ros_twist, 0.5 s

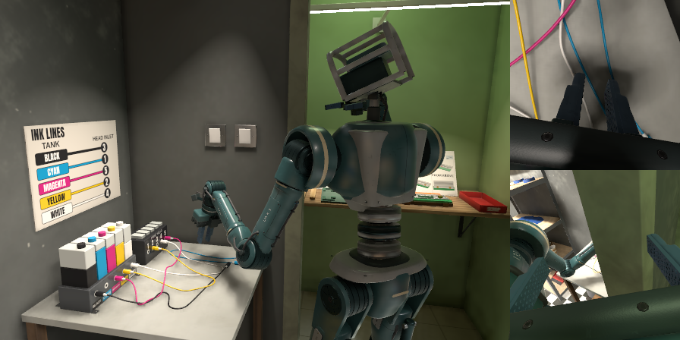R 355 -125 564, -2 99 -14, 100 2 0, 110. L 423 406 84, 28 13 -95, 23 -97 -6, 24. Base. Camera -764 759 570, 89 -42 -18, -43 -90 1

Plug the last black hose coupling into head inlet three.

right_twist: {linear: {x: 0.000, y: 0.000, z: 0.000}, angular: {x: 0.00, y: 0.00, z: 0.00}}
right_gripper: {position: 0.110}
left_twist: {linear: {x: -0.141, y: -0.084, z: -0.002}, angular: {x: 0.22, y: 0.13, z: -1.13}}
left_gripper: {position: 0.024}
cmd_vel: {linear: {x: 0.000, y: 0.000}, angular: {z: 0.000}}
